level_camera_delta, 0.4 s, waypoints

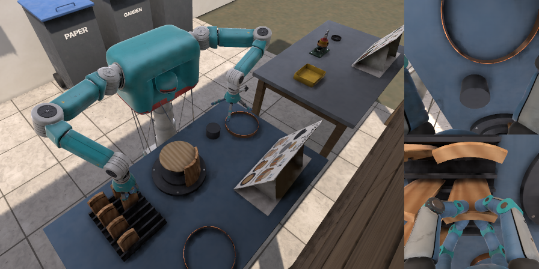R -294 921 480, -7 100 6, 100 7 1, 14, tips 0 -14 121, 15 0 121, 0 14 121, -14 0 120. L 166 942 987, 1 100 -1, 98 -1 -22, 126, tips 0 105 99, 104 0 100, 0 -104 100, -104 0 100. Base. Camera 1067, 1 76 65, 100 -1 0

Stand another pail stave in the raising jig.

R500491500500500500486t500517489i471500479m500474482r525500483 L500500500t500500500i501500499m500498498r498500498 B500500500
